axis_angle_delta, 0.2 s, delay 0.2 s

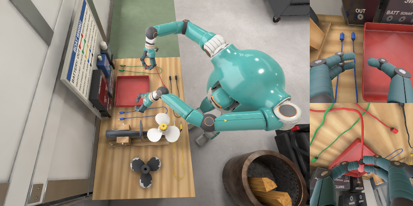R 344 -473 122, 36 27 -89, -31 94 16, 7, tips 0 -13 129, 12 10 130, -12 12 131. L 539 -306 60, 61 -38 -70, -53 -85 0, 26, tips 0 22 129, 12 -21 131, -12 -21 131. Base. Camera 663 127 1063, -21 -34 -92, -83 55 -1

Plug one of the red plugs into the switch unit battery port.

right gripper: 0.0; thumb: 0.0 2.3 -1.7; index: 0.0 -1.8 -1.2; middle: 0.0 -2.2 -1.4
left position: -0.4 0.0 -2.6; gripper: 2.6; thumb: 0.0 0.1 0.0; index: 0.0 0.0 0.0; middle: 0.0 0.0 0.0
